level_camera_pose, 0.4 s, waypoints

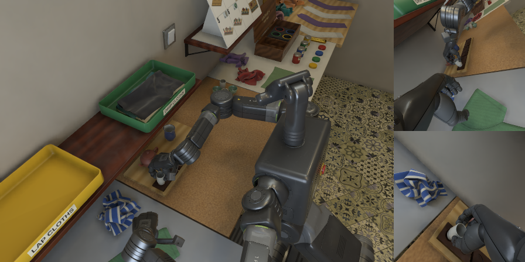R -150 973 683, -6 100 2, -94 -7 34, 28, tips 15 28 124, 21 69 125, 4 71 125, -13 65 121, -28 67 109. L -145 923 424, -1 99 10, 8 10 -99, 46, tips 15 -16 124, 21 -77 125, 4 -78 125, -13 -78 122, -28 -80 109. Base. Camera 1047, 0 72 70, 100 0 0
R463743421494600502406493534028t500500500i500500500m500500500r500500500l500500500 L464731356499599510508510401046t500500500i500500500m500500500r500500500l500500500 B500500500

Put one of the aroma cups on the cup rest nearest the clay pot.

R462745421494600502406493534013t501512497i500493498m500496499r500501500l500501500 L464731356499599510509510401046
